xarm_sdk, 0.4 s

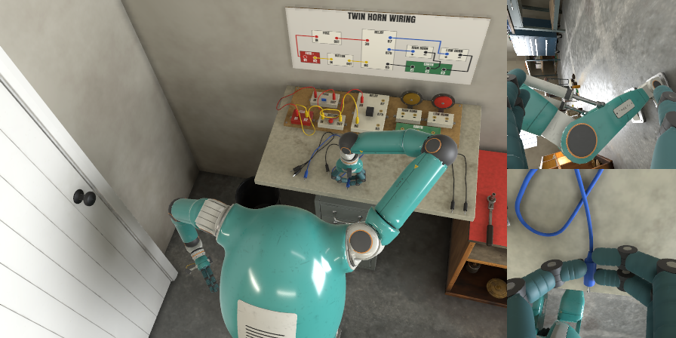R 399 -130 873, 0 1 -100, 19 -98 -1, 5, tips 0 -13 129, 12 9 130, -12 9 131. L 24 370 455, -68 -63 -38, 24 29 -93, 126, tips 0 75 145, 12 -74 147, -12 -74 147. Base. Camera -509 -291 2340, 50 29 -82, 29 -94 -16
right.set_servo_cartesian([399.4, -130.1, 872.9, -179.4, 0.2, 11.0])
right.set_gripper_position(34)
right.move_thumb(0.0, -13.1, 129.4)
right.move_index(11.5, 8.7, 130.1)
right.move_middle(-11.5, 9.3, 130.6)
left.set_servo_cartesian([23.6, 369.7, 455.2, -112.2, -2.5, 133.8])
left.set_gripper_position(850)
left.move_thumb(0.0, 75.1, 145.4)
left.move_index(11.5, -74.1, 146.5)
left.move_middle(-11.5, -74.1, 146.5)
base.move(0.0, 0.0, 0.0)

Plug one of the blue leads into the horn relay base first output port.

right.set_servo_cartesian([399.6, -133.8, 861.5, -179.2, -0.2, 10.9])
right.set_gripper_position(0)
right.move_thumb(0.0, -9.9, 127.8)
right.move_index(11.5, 6.6, 129.1)
right.move_middle(-11.5, 6.4, 129.3)
left.set_servo_cartesian([23.7, 370.0, 455.0, -112.1, -2.5, 133.8])
base.move(-0.1, 0.0, 0.0)
